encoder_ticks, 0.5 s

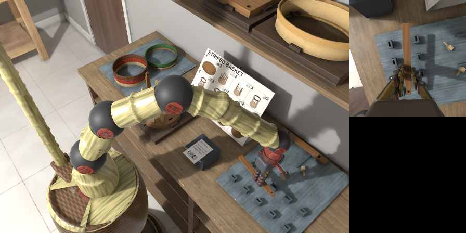R joints 45 29 24 77 3 51 -121, 502 -455 99, 2 4 -100, 96 -27 1, 21. Torso joints 205. Base. Camera -149 -652 1223, 44 47 -77, 70 -71 -3
2560,2375,2324,2925,2083,2623,666,21,205,0,0,2048

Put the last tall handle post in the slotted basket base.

2532,2287,2331,2997,2089,2619,1027,0,205,0,0,2048
